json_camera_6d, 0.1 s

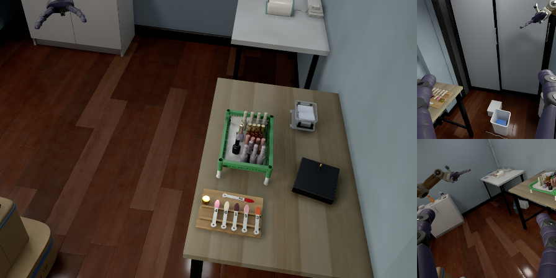R -605 42 836, 42 -55 72, 77 64 3, 126, tips 0 -74 146, 0 74 147. L -488 -386 1295, 26 73 -64, -96 19 -18, 126, tips 0 75 146, 0 -74 147. Base. Camera 1123, 7 -72 -69
{"right": {"position": [-0.605, 0.042, 0.836], "rotation": [0.479, -0.542, -0.691, 0.768, 0.639, 0.031], "gripper": 0.126, "thumb": [0.000, -0.074, 0.146], "index": [0.000, 0.074, 0.147]}, "left": {"position": [-0.488, -0.386, 1.295], "rotation": [0.004, -0.660, -0.751, -0.965, 0.195, -0.176], "gripper": 0.126, "thumb": [0.000, 0.075, 0.146], "index": [0.000, -0.074, 0.147]}, "base": [0.000, 0.000, 0.000]}

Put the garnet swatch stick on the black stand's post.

{"right": {"position": [-0.605, 0.041, 0.837], "rotation": [0.478, -0.543, -0.690, 0.769, 0.639, 0.030], "gripper": 0.126, "thumb": [0.000, -0.074, 0.146], "index": [0.000, 0.074, 0.147]}, "left": {"position": [-0.488, -0.387, 1.296], "rotation": [0.003, -0.661, -0.750, -0.965, 0.195, -0.176], "gripper": 0.126, "thumb": [0.000, 0.075, 0.146], "index": [0.000, -0.074, 0.147]}, "base": [0.014, 0.026, -0.044]}
